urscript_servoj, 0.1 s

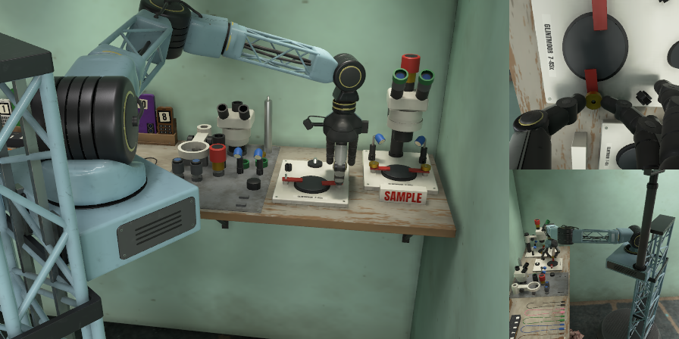R joints -47 84 -73 87 -97 -73 105, 807 94 56, 0 0 -100, 80 60 0, 21, tips 0 -24 176, 30 95 177, 0 20 178, -30 94 176. Torso joints 605. Base. Camera -305 -753 717, 62 66 -43, 73 -69 -1
servoj([-0.8120, 1.4642, -1.2658, 1.5132, -1.6998, -1.2756, 1.8320])
rq_move(221)
set_thumb([0.000, -0.024, 0.176])
set_index([0.030, 0.095, 0.177])
set_middle([0.000, 0.020, 0.178])
set_ring([-0.030, 0.094, 0.176])
set_torso([0.605])
set_base([0.000, 0.000, 0.0000])

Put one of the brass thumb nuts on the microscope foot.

servoj([-0.8148, 1.4728, -1.2744, 1.5137, -1.6895, -1.2843, 2.2084])
rq_move(246)
set_thumb([0.000, -0.015, 0.173])
set_middle([0.000, 0.007, 0.174])
set_base([0.000, 0.000, 0.0004])
